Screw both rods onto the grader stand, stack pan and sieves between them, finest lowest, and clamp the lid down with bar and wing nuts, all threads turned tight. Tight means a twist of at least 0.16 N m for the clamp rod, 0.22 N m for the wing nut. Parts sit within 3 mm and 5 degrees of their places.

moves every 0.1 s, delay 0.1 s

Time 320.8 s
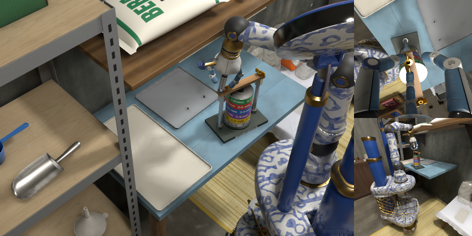C548 R534775531490599510515491598046t500474644i525515647m462508646e617723494

R499485498502487499500t500494503m512509502
R495487488501500499500m516508503
R489492476500512498500m511504501
R488496467499526499500m506502500
R493497461498538502500
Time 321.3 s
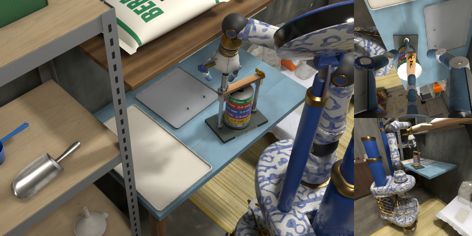C548 R530768523493599512505488599061t500462647i533519647m465518647e614723498

R507494462499541505500
R523492466500538506500
R539490472500520504500
R549490479499497501500
R547492488499485499500
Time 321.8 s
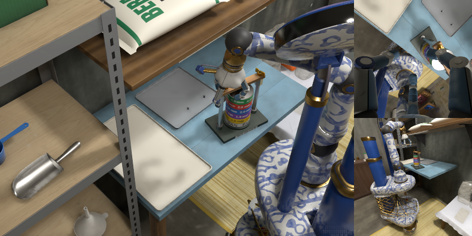C548 R539763505493598516556491582060t500462647i533519647m467519647e626725481

R538495496499485498500
R523498501499490497500
R510500502
hold
hold
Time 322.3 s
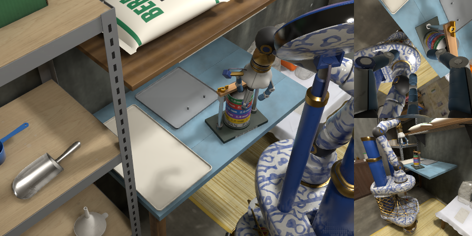C548 R552760502492599513540491591060t500462647i533519647m467519647e633728476

R501501502500500500500
hold
hold
hold
hold
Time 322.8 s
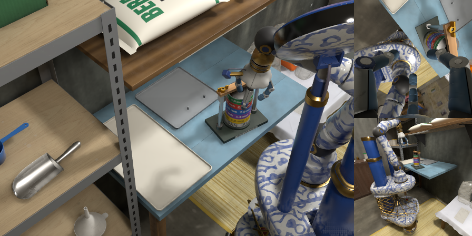C548 R552760502492599513540491591060t500462647i533519647m467519647e633728476

hold
hold
hold
hold
hold
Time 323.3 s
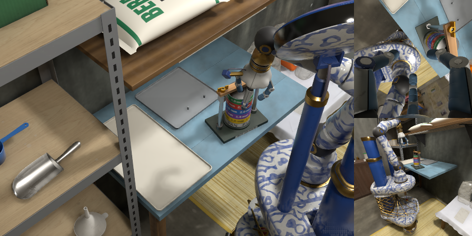C548 R552760502492599513540491591060t500462647i533519647m467519647e633728476

done
